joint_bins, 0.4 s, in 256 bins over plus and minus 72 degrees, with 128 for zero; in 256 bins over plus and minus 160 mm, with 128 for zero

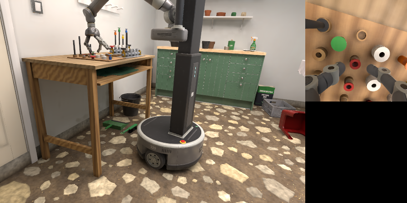R joints -51 56 -38 81 17 70 141, 614 286 903, -6 -3 -100, -91 -42 7, 43, tips 0 -34 176, 30 122 159, 0 32 178, -30 125 157. Torso joints 802. Base. Camera -606 1357 999, 48 -81 -32, -85 -52 5

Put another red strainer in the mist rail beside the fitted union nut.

129 131 129 128 130 125 128 62 128 128 128 128 128 129 128 129 129 128 129 128 128 128 128 128
